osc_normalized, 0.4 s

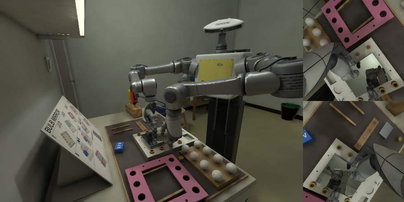R 582 -77 67, 17 68 -71, -17 -69 -70, 9, tips 16 32 134, 17 67 135, 7 47 80, -11 44 72. L 606 28 68, -16 -68 -72, -17 -70 70, 9, tips 16 -33 134, 16 -68 135, 7 -47 80, -11 -43 71. Base. Camera 1000 444 426, -59 -75 -29, -77 63 -5

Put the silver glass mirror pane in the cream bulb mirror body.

[-0.004, -0.008, -0.045, -0.014, -0.055, -0.018, 1.00, 0.000, 0.000, 0.000, -0.006, 0.007, 0.005, 0.000, 0.000, 0.000, 0.000, 0.000, 0.000, 0.007, -0.010, -0.047, -0.004, -0.046, -0.020, 1.00, 0.000, 0.000, 0.000, 0.000, 0.000, 0.000, 0.000, 0.000, 0.000, 0.000, 0.000, 0.000, 0.000, 0.000, 0.000]
